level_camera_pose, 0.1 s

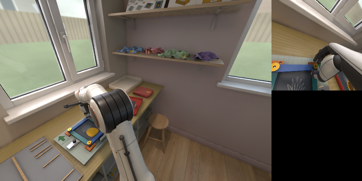R -390 585 640, 1 100 0, -51 1 86, 37, tips 21 37 176, 34 95 178, 9 95 178, -14 57 94, -30 55 84. Base. Camera 1452, 0 49 87, 100 0 0
R403646410501600500449501586037t500500500i500500500m500500500r500500500l500500500 B500500500

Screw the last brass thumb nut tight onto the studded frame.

R403646410501600500435500576037t500499500r500500499
